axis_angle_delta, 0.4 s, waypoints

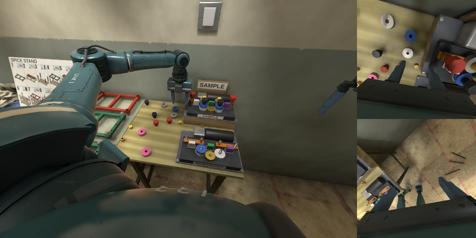R 546 -194 263, 0 0 -100, 0 -100 0, 110. L 518 340 113, 0 0 -100, 44 -90 0, 55. Base. Camera 96 48 479, 59 42 -69, 58 -81 0

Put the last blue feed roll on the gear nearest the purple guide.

right position: 0.0 0.0 0.0
left position: 3.8 5.5 -4.4; rotation: 0.60 -0.79 -0.12 0.4
